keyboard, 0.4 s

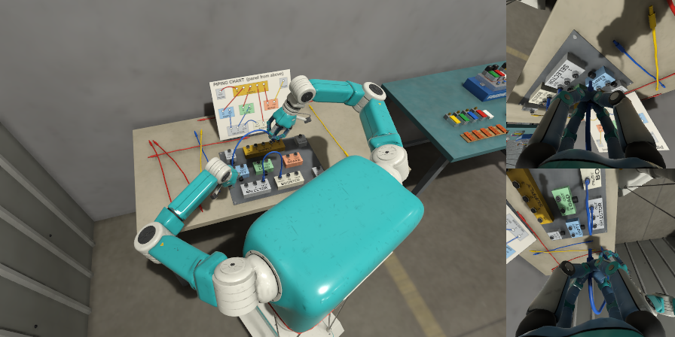R 82 751 745, -38 92 -5, -57 -28 -77, 1, tips 0 -3 120, 6 0 123, 0 12 121, -12 0 121. L -81 923 667, 15 87 47, -95 26 -19, 5, tips 0 8 122, 8 0 122, 0 -11 123, -10 0 123. Base. Camera 1075, 1 79 62, 100 -1 0

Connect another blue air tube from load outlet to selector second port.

R> d22 f92 w56 k1 e9 j11 x1 L> d47 f11 w22 k6 e10 x5 middle -1 0 0
